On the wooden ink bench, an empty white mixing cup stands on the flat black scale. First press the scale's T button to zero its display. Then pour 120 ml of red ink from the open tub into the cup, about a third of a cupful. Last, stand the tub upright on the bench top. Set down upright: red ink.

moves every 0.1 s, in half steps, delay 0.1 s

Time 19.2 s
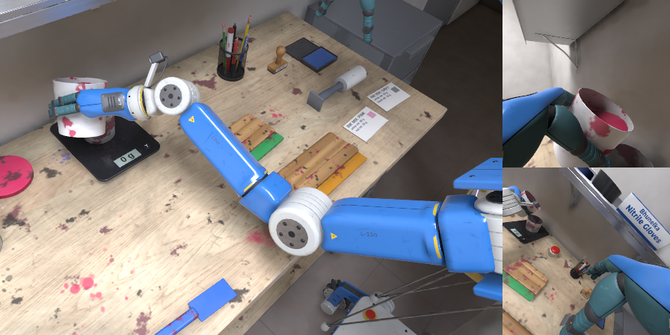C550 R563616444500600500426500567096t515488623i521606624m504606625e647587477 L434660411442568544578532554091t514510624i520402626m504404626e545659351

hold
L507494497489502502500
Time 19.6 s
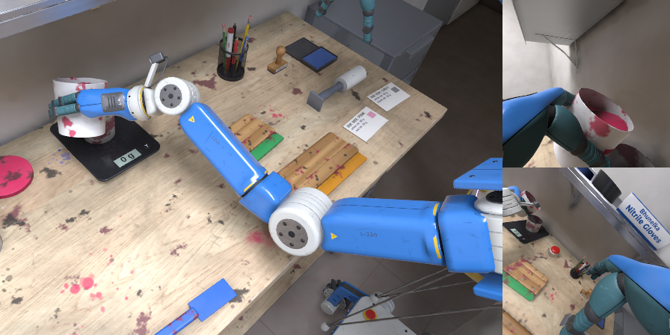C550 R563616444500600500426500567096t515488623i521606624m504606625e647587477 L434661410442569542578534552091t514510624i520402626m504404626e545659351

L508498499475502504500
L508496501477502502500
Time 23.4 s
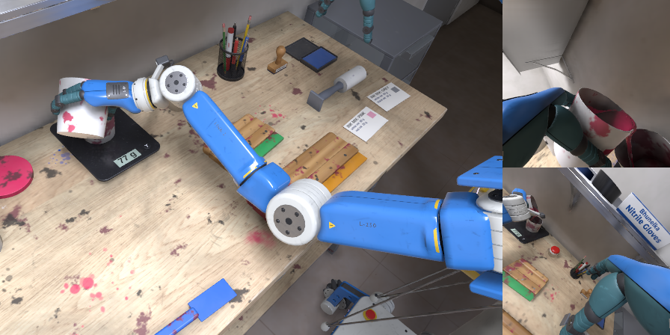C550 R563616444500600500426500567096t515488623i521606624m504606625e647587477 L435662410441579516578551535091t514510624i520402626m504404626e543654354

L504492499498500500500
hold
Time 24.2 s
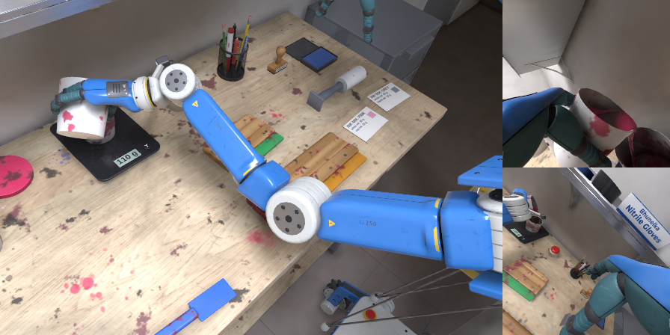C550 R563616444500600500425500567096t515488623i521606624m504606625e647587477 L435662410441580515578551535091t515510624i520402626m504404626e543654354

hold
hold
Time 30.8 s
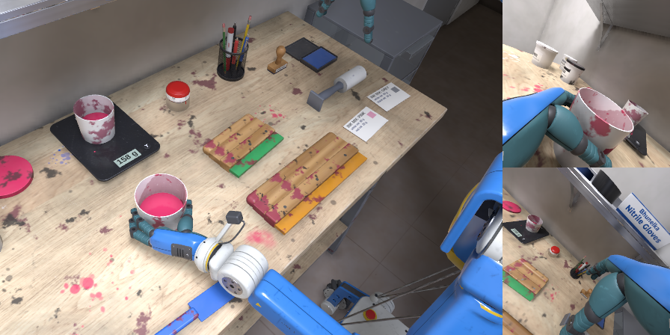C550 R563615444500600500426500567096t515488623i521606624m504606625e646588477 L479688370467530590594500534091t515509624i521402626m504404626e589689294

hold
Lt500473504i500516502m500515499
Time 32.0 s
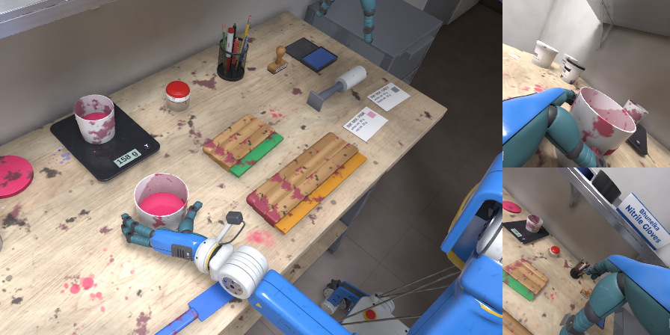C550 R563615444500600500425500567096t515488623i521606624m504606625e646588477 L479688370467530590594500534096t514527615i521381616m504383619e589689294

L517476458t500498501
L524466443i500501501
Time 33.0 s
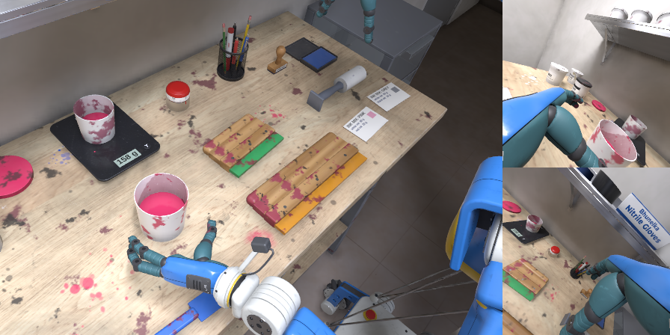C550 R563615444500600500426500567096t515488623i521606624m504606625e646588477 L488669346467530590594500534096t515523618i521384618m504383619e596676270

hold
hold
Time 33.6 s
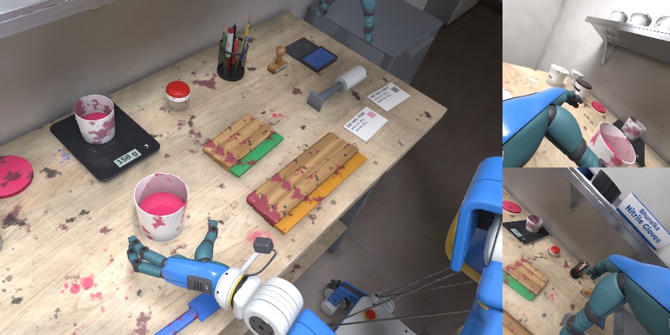C550 R563615444500600500426500567096t515488623i521606624m504606625e646588477 L488667346467530590594500534096t515523618i521384618m504383619e596675269

L500500500
hold
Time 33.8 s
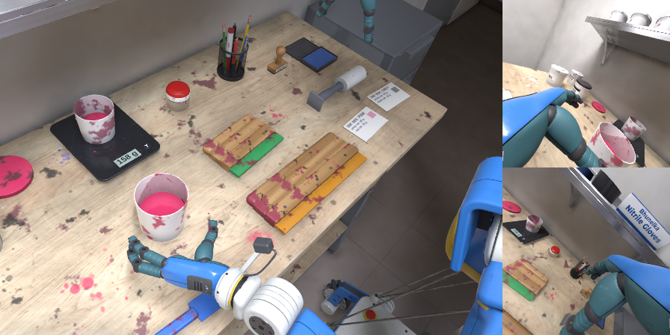C550 R563615444500600500426500567096t515488623i521606624m504606625e646588477 L488667346467530590594500534096t515523618i521384618m504383619e596675269

hold
hold
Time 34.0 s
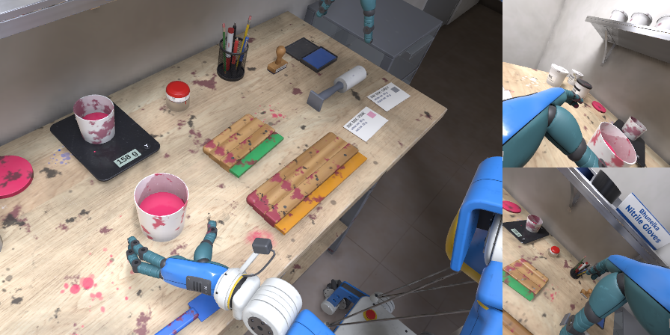C550 R563615444500600500426500567096t515488623i521606624m504606625e646588477 L488668346467530590594500534096t515523618i521384618m504383619e596675269

hold
hold
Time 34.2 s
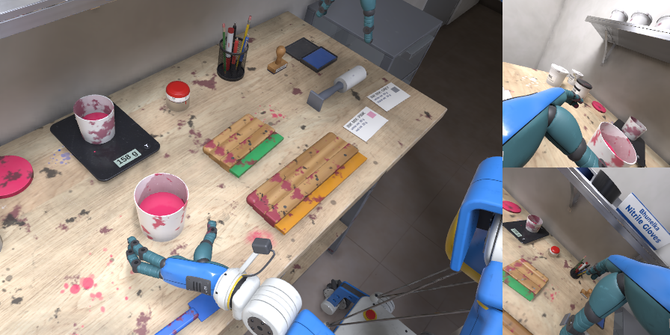C550 R563615444500600500426500567096t515488623i521606624m504606625e646588477 L488668346467530590594500534096t515523618i521384618m504383619e596675269

hold
hold
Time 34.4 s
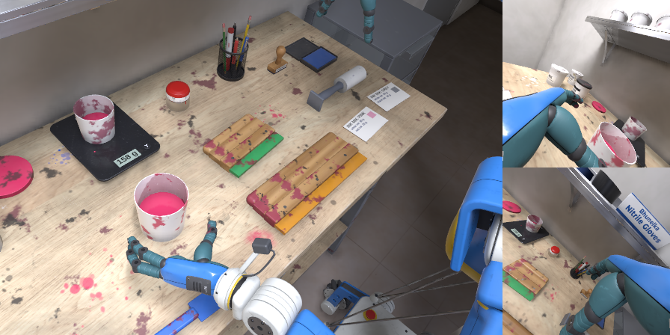C550 R563615444500600500426500567096t515488623i521606624m504606625e646588477 L488668346467530590594500534096t515523618i521384618m504383619e596675269

hold
hold
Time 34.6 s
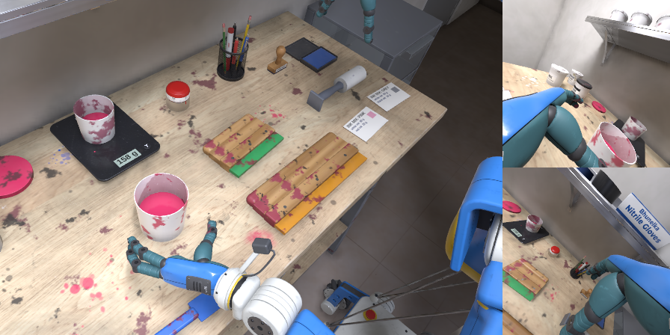C550 R563615444500600500426500567096t515488623i521606624m504606625e646588477 L488668346467530590594500534096t515523618i521384618m504383619e596675269

hold
hold
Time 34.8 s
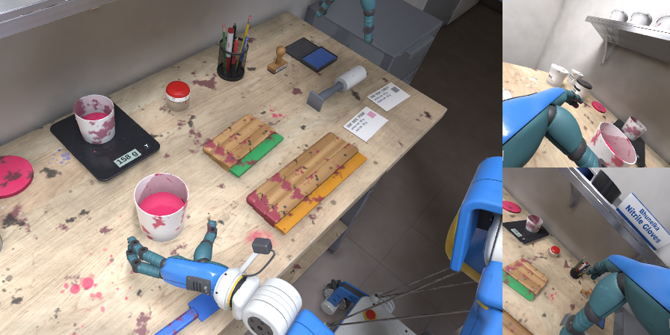C550 R563615444500600500426500567096t515488623i521606624m504606625e646588477 L488668346467530590594500534096t515523618i521384618m504383619e596675269

hold
hold
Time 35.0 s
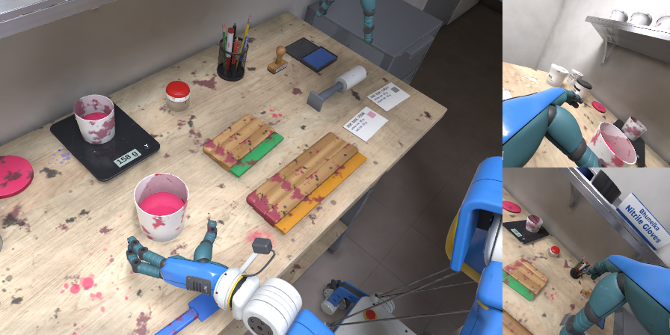C550 R563615444500600500426500567096t515488623i521606624m504606625e646588477 L488668346467530590594500534096t515523618i521384618m504383619e596675269

hold
hold
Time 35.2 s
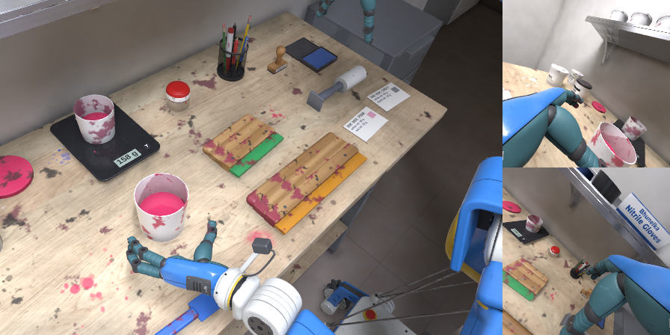C550 R563615444500600500426500567096t515488623i521606624m504606625e646588477 L488668346467530590594500534096t515523618i521384618m504383619e596675269

hold
hold
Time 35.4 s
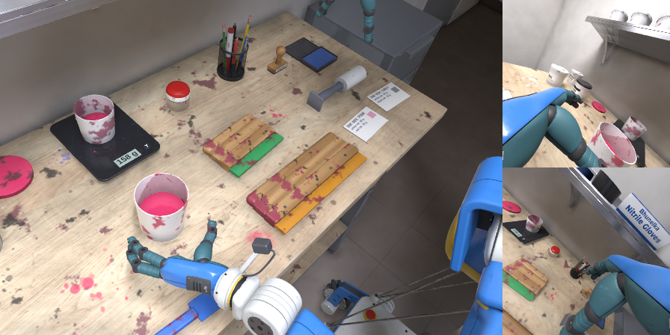C550 R563615444500600500426500567096t515488623i521606624m504606625e646588477 L488668346467530590594500534096t515523618i521384618m504383619e596675269

done
